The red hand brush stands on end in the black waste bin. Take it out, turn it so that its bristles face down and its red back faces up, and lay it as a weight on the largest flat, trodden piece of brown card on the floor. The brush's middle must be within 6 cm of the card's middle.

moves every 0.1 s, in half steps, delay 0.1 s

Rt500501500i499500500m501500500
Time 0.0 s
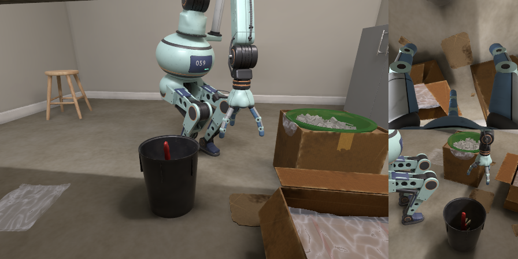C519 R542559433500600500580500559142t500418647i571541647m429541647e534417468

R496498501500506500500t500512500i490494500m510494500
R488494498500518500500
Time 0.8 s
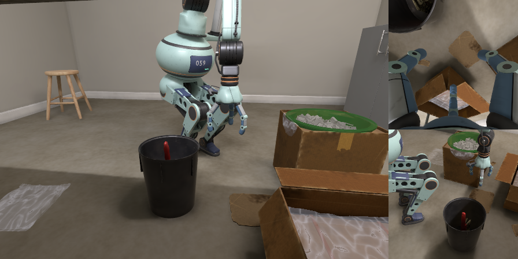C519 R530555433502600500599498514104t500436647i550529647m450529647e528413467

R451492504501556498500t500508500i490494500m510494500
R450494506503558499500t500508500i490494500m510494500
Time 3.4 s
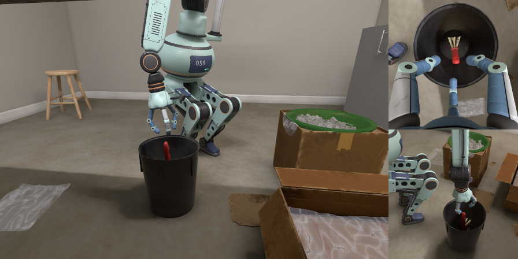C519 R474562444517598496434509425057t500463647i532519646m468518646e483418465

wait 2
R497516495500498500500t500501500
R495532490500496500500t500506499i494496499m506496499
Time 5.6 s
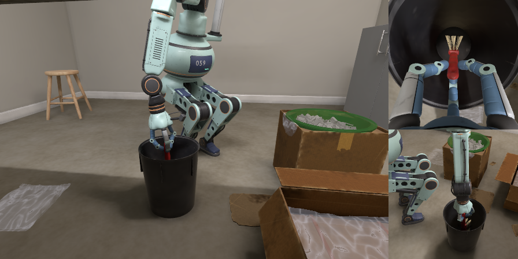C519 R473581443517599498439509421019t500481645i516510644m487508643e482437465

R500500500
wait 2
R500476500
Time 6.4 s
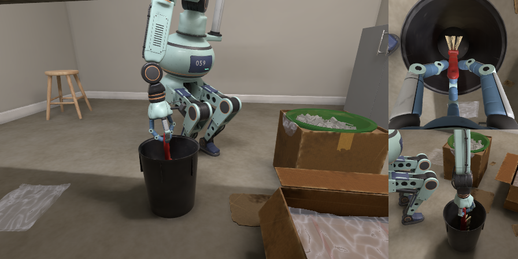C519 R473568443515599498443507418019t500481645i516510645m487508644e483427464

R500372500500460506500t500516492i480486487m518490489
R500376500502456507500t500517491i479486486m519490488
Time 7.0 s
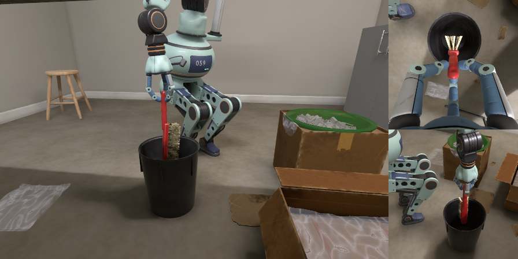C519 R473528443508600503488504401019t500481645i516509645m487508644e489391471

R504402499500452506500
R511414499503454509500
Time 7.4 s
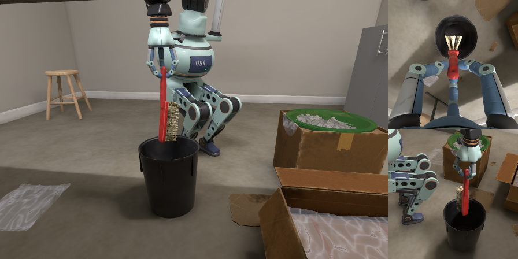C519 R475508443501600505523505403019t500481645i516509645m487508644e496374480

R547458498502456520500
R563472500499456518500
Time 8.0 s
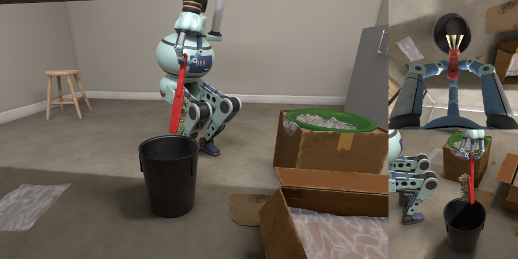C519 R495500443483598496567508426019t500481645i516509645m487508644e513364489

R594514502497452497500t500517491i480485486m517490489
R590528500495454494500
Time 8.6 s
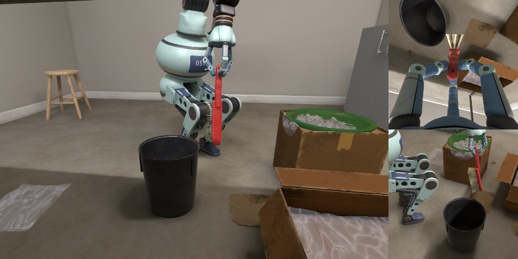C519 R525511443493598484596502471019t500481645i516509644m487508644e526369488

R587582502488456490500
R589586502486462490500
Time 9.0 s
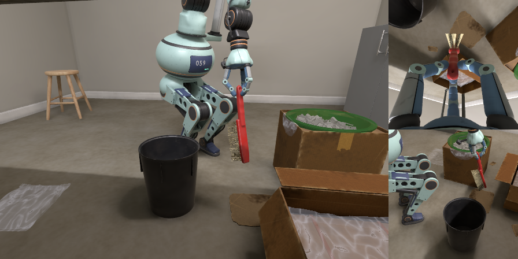C519 R545529443506597475600495502019t500481645i516509644m487508644e535383481

R576596496485492481500
R559604491482498478500
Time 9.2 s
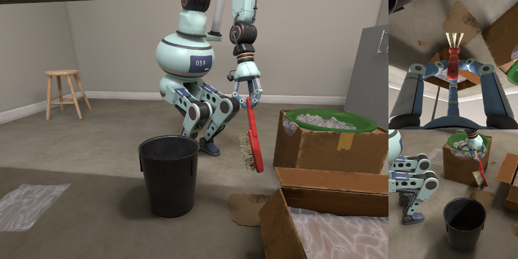C519 R554540443513595471599489508019t500481645i516509644m487508644e541393478

R544614486476498476500
R529618480472498475500
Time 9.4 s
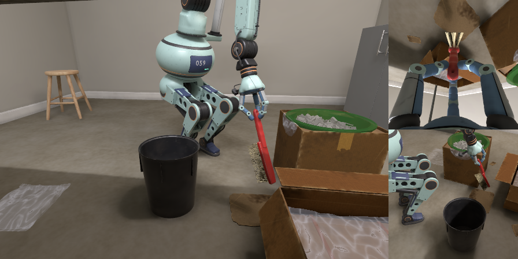C519 R561552441521591465598482510019t500481645i516509644m487508644e544405475

R520614477470500476500
R516604476471500479500
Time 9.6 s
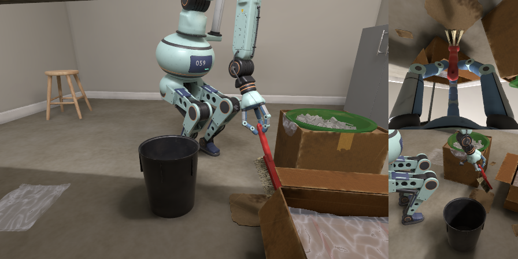C519 R564564439529585456596474513019t500481645i516509644m487508644e546421473

R514592475474500482500
R508566480479500485500
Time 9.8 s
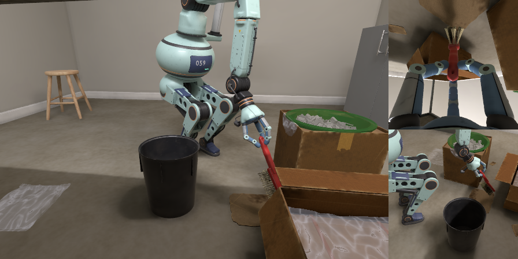C519 R567575436535578448594469517018t500481645i515509644m487508644e545437473

R504544487485502489500
R500520492492502493500
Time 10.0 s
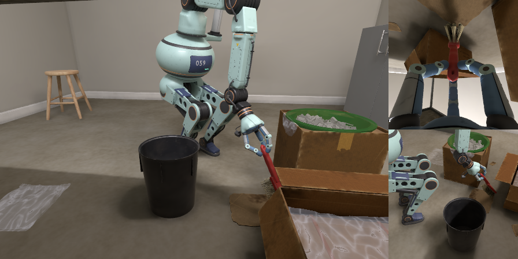C519 R568582434539573444592466519018t500481645i515509644m487507644e544448474

hold
hold
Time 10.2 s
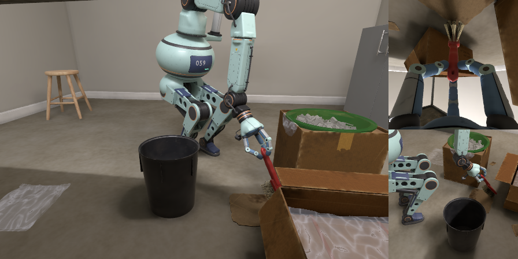C519 R568583433539571442592465519018t500481645i515509644m487507644e544452475

Ri481484486
hold
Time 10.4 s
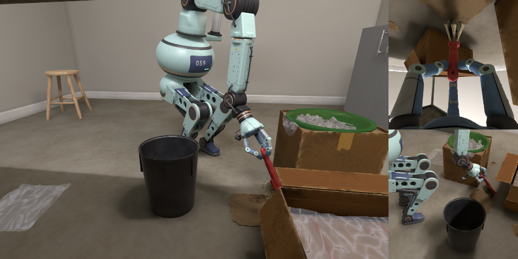C519 R568583433540571442592465519018t500481645i515509644m487507644e544452475

hold
R492508512
R484520524500500500500
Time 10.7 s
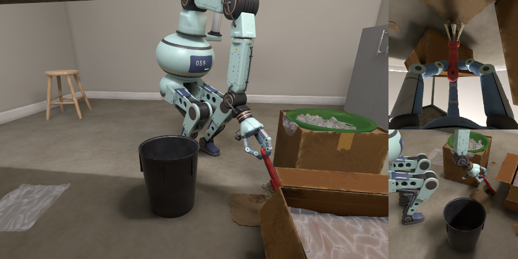C519 R568583433539571442592465519018t500481645i515509644m487507644e543452475

R479528535501500503500
R477534539503500503500
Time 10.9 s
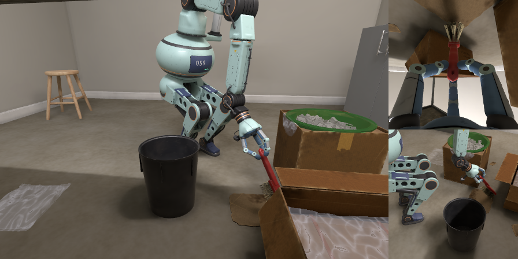C519 R566586436539571442592465519018t500481645i515509644m487507644e543454475

R479544540505500506500
R481554536505500506500
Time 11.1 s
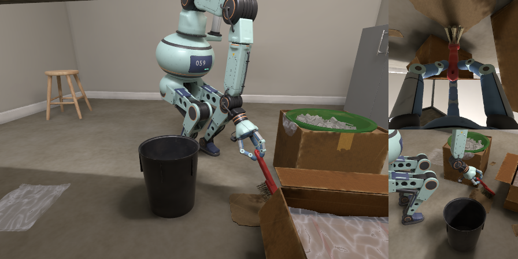C519 R564588439538572443592466519018t500481645i515509644m488507644e543457476

R482558530506498506500t500518491i481484486m515491491
R484558524507498504500m513493493
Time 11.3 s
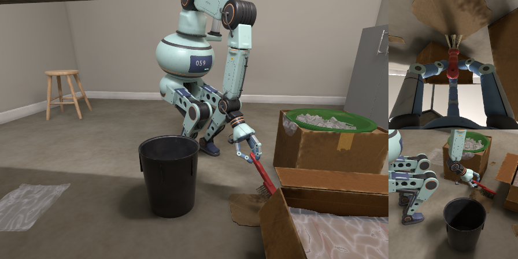C519 R562595444537574444593468518017t500481645i516509644m489506642e542462477

R488548519505500504500t500519490m511494495
R491536514505500504500i479484485m509495496
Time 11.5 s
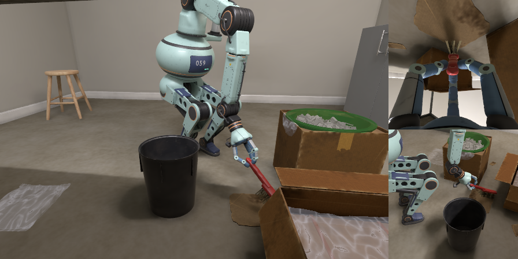C519 R560601447536576446593469518016t500481645i516508645m491505641e541467479

R496518505
hold
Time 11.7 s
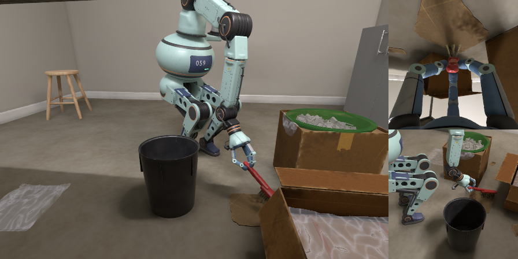C519 R559605449535577447594470518016t500481645i517508645m491505641e540470480

hold
hold
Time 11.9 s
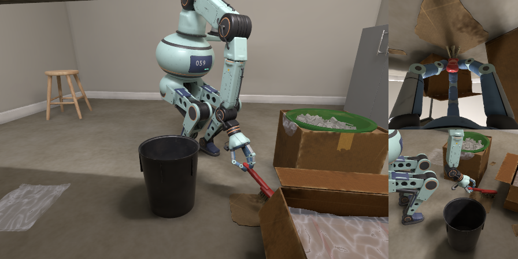C519 R559606449535578448594470518016t500481645i516508645m491505642e540471481

hold
R494512506504500501500
R488526513
R484538518504500501500i480483484m509494496
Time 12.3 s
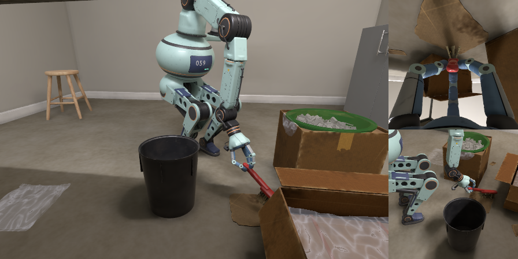C519 R558607449535578448594470517016t500481645i516508645m491505642e540472481

R483544520506500500500
R484546518506500502500
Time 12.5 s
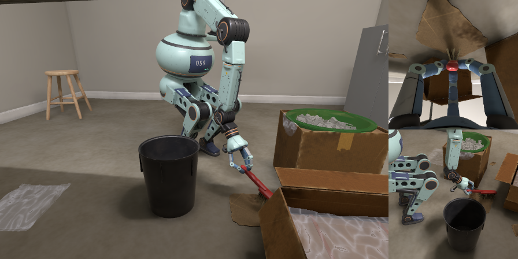C519 R556611451535578449594469517017t500481645i517508645m490505642e538475482

R486544517
R490540514504500501500
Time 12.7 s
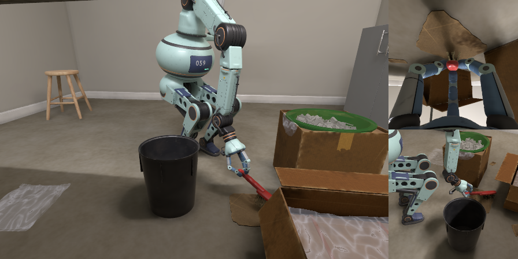C519 R555616453535579450594469517017t500481645i517508645m490505642e536480484

R490534512506500502500t501520489m509495496
R493528508505498504500
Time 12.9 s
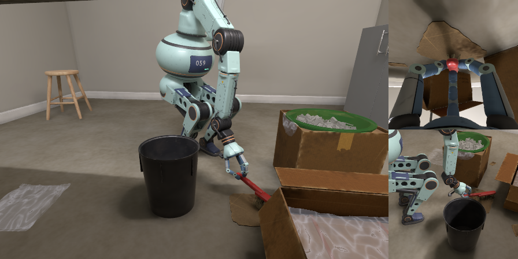C519 R554621455535580451594469516017t500481645i517507645m490505642e534484487

R496524507t501520489i479483484m507496497
R497514503503500503500
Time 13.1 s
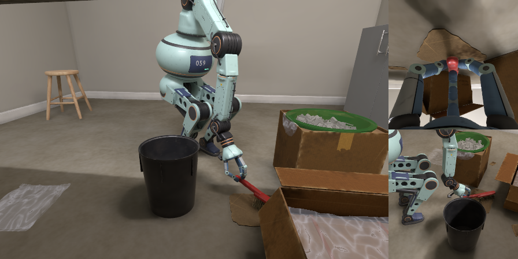C519 R553624456535581452594470517017t500481645i517508645m491505641e533487489

hold
Rt501521488m506496498
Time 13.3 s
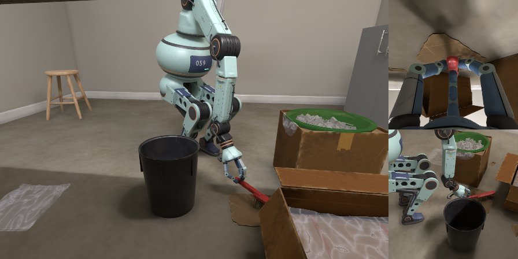C519 R552626456534581452594470517017t500481645i517508645m491505641e532489490

R500500500
Rt501521488i478483483m505497499
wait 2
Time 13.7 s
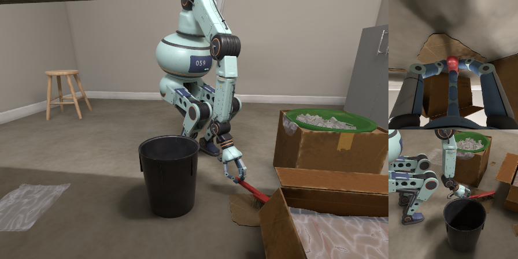C519 R552626456534581453594470516017t500481645i517508645m491505641e533488490

R502512501
R502522501t501521488m504497500
R503528499499500502500
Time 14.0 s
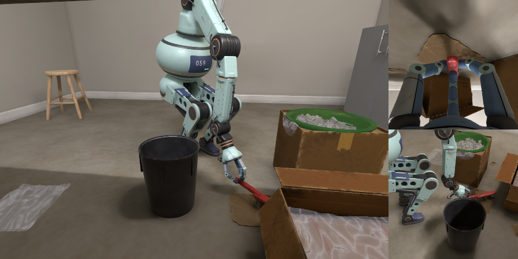C519 R552627456534581453594470516017t500481645i517507645m490505641e532489490

R502528501t501521487i477483482m503498501
R502518501501500503500
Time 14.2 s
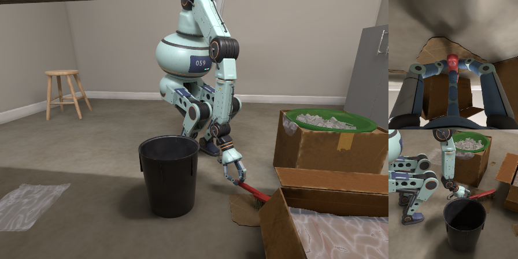C519 R553629456534581452594470517016t500481645i517508645m491505640e531492493

R501508498
Rt501522487i477482481m502499502
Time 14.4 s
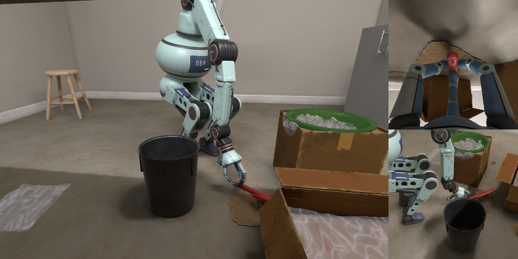C519 R553631456534581452594471517016t500481645i517508645m491505640e531494494

hold
hold
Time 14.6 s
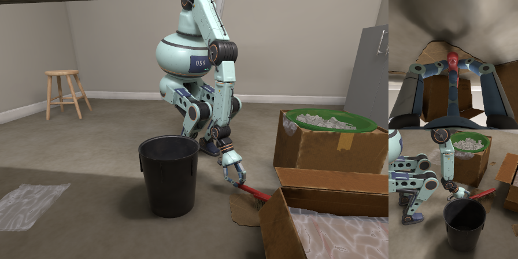C519 R553631456534581452594471517016t500481645i517508645m491505640e531494494

R503500497505500504500
R504496495508500507500
R504494495510500507500
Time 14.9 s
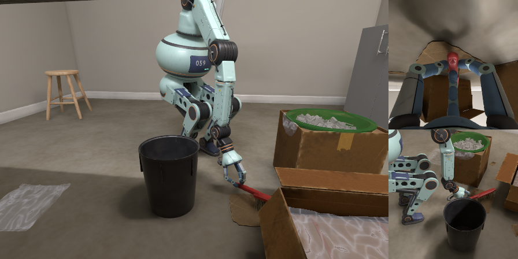C519 R553631456533581452594471517016t500481645i517508645m491505640e531493494

R504494495510500507500
Rt501522487i476481480m501499502
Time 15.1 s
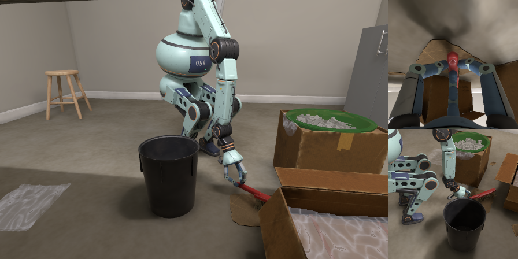C519 R553630456531584455595473516016t500481645i517508645m491505640e532491492

Rt501522487
Rt501521487
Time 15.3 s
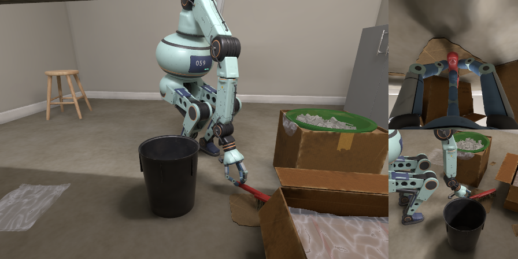C519 R553629455530585456595474515016t500481645i517508645m491505640e533490491

Rt501521488i477481481
Rt501521487i477481480
Rt501522487i476481480
Rt501522488
Rt501521488m501499503
R503502499504500501500t501521488
R506494495510500507500t501521488
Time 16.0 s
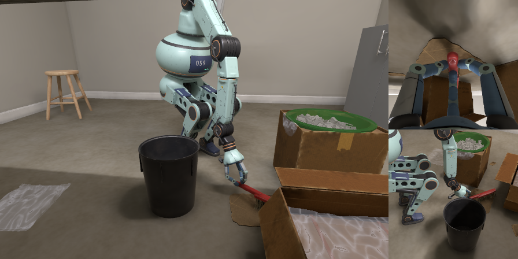C519 R553629455530585456595474515016t500481645i517508645m491505640e533490491

R509488490517500514500t501521487i476481479
R512484487520500517500t501522487
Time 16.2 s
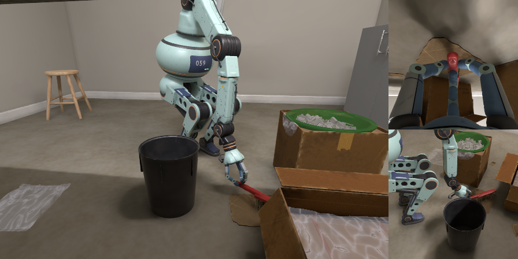C519 R553629455529586459596475514016t500481645i517508645m491505640e534488490

R512486487518500516500t501522487
R507492492513500512500t501521488
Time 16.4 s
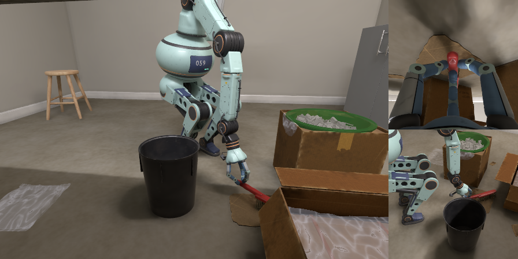C519 R554627454524590464597480513016t500481645i517508645m491505640e536484488

Rt501521488
Rt501522487
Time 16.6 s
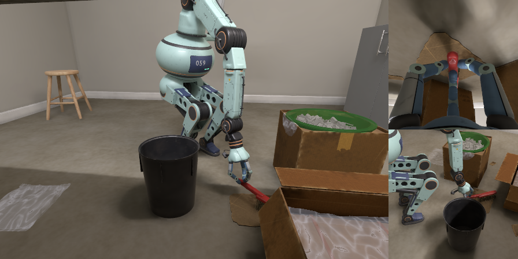C519 R555625453520593468598483512016t500481645i517508645m491505640e538482487

R502502501502500501500t501522487
Rt501521487
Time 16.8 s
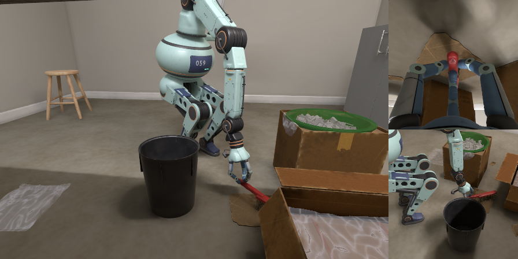C519 R555625453520593469598484512016t500481645i517508645m491505640e538482487

Rt501521488
Rt501521488
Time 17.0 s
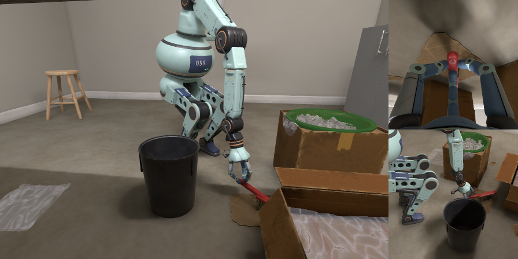C519 R555625453520593469598483512016t500481645i517508645m491504640e538482487

Rt501521488
Rt501517491i480486485m501500502
Rt500506498i493494496m500500501
Rt500499500i501500500m499500500
R501502498t500497500i503501500m497502500
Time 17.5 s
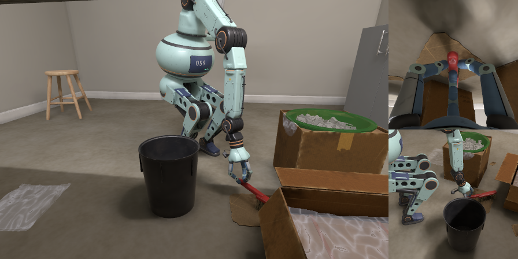C519 R555625453520593469598483512016t500481645i517508645m492505641e538482487

R501502498t500495500i504502500m495503501
Rt500493500i506504500m488507504
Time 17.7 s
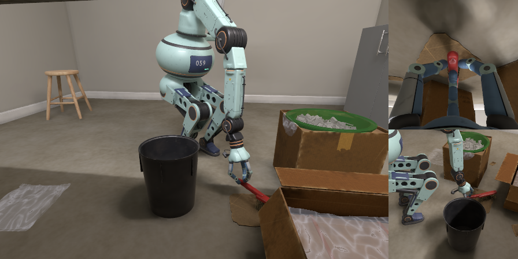C519 R555626453520593469598483512019t500479645i519509645m491505640e538482487

Rt500494501i505504501m484509506
Rt500497501m483510506
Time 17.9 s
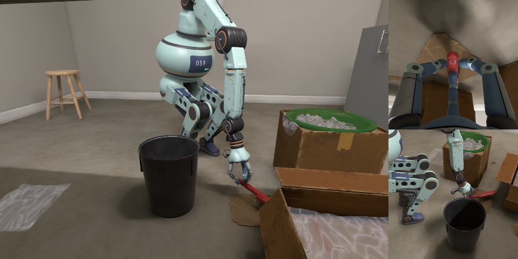C519 R555626453519593469598484512026t500475645i521511645m487507641e538482487

R500498500t500493501i506505501m486509504
R501484498t500492500i507505501m492505501
